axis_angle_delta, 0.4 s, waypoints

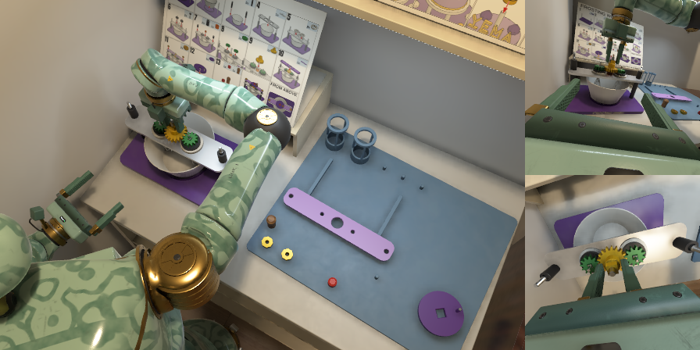R 506 -269 1004, -1 1 -100, -73 -69 0, 30. L 391 -64 979, 48 -88 4, -88 -48 -1, 110. Base. Camera -190 -333 2025, 43 -9 -90, -29 -96 -4

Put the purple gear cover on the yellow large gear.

right position: -0.7 -0.7 3.6; rotation: -0.10 -0.11 0.99 3.3
left position: 0.0 0.0 0.0
base: 0.0 0.0 0.0
